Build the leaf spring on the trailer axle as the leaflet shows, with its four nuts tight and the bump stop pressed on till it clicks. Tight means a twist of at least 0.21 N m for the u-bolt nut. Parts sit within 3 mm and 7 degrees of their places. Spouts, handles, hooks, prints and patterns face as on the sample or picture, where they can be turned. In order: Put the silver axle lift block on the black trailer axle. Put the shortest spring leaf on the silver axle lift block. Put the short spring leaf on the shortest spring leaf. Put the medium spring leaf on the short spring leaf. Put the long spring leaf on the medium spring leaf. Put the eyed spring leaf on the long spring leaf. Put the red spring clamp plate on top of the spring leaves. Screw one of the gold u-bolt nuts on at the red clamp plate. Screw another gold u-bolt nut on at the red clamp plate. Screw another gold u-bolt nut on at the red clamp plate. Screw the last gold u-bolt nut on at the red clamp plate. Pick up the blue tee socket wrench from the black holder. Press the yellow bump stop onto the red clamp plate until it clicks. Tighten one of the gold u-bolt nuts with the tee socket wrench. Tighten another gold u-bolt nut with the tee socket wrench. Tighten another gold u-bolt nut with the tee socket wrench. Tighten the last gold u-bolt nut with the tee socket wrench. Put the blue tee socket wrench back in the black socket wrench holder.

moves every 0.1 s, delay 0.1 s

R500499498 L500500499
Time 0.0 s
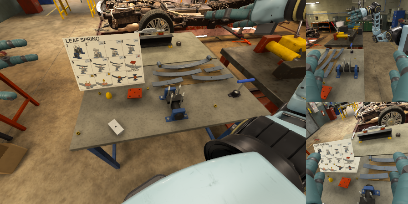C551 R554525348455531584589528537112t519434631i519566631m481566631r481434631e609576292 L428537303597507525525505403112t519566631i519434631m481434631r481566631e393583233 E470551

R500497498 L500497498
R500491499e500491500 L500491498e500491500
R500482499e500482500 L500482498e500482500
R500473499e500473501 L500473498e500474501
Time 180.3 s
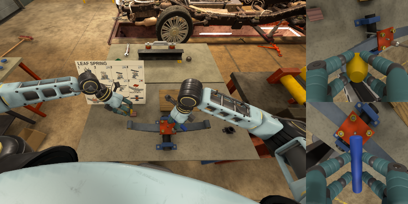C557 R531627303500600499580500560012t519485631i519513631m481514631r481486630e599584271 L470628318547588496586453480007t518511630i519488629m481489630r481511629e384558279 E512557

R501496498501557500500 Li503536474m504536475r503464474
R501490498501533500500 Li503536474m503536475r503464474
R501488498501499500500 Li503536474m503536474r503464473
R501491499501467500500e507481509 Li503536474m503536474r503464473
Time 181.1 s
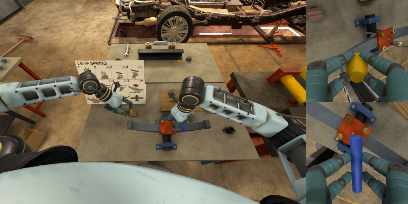C557 R531624302500600500579500562012t519485631i519513631m481514631r481486630e600581272 L470628318547588496586453480007t518511630i519488629m481489630r481511629e384558279 E512557

R501499498500429500500 Li503536474m503536474r503464473
R501499499500429500500 Li503536474m503536475r503464474
R501499499499429500500 Li503536474m503536475r503464474
R501498499499429500500 Li503536474m503536474r503464473
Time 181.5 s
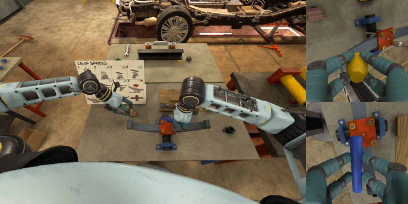C557 R531624302500600500507500600012t519485631i519513631m481514631r481486630e601577273 L470628318547588496586453480007t518511630i519488629m481489630r481511629e384558279 E512557

R501498499499430500500e502486505 Li503536474m503536474r503464473
R501498498500430500500 Li503536474m503536474r503464473
R501499498500429500500 Li503536474m503536474r503464473
R500499498500429500500 Li503536474m503536474r503464473
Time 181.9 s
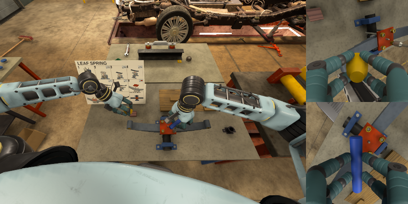C557 R531624302500600500432500573012t519485631i519513631m481514631r481486630e602572274 L470628318547588496586453480007t518511630i519488629m481489630r481511629e384558279 E512557

R500499499500429500500 Li503536474m503536474r503464473
R500499499500429499500e500488504 Li503536474m503536474r503464473
R501499499500429499500 Li503536474m503536474r503464473
R501499498499429499500 Li503536474m503536474r503464473
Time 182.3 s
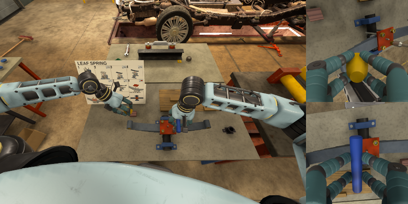C557 R531624302500600500400500499012t519485631i519513631m481514631r481486630e603569275 L470628318547588496586453480007t518511630i519488629m481489630r481511629e384558279 E512557

R501498498499429500500 Li503536474m503536474r503464473
R501498498499429500500 Li503536474m503536474r503464473
R500498499500429500500 Li503536474m503536474r503464473
R500499499500429500500e500490503 Li503536474m503536474r503464473
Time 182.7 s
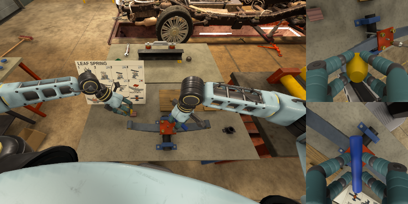C557 R531624302500600500433500426012t519485631i519513631m481514631r481486630e603566276 L470628318547588496586453480007t518511630i519488629m481489630r481511629e384558279 E512557

R500499498500429500500 Li503536474m503536474r503464473
R501499499500429500500 Li503536474m503536474r503464473
R501499498500429500500 Li503536474m503536474r503464473
R501499499500429500500 Li503536474m503536474r503464473
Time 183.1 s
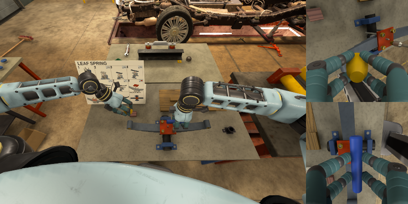C557 R531624302500600500509500400012t519485631i519513631m481514631r481486630e603563277 L470628318547588496586453480007t518511630i519488629m481489630r481511629e384558279 E512557

R501499498500441500500 Li503536474m503536474r503464473
R501499498500463500500 Li503536474m503536474r503464473
Li503536474m503536474r503464473
Li503536474m503536474r503464473
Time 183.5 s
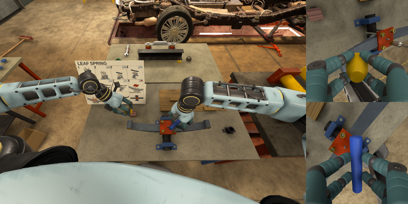C557 R531624302500600500565500424012t519485631i519513631m481514631r481486630e603561277 L470628318547588496586453480007t518511630i519488629m481489630r481511629e384558279 E512557

Li503536474m503536474r503464473
Li503536474m503536474r503464473
Li503536474m503536474r503464473
R500500499500502500500e500497501 Li503536474m503536474r503464473
R499502498500505500500 Li503536474m503536474r503464473
R499506498 Li503536474m503536474r503464473
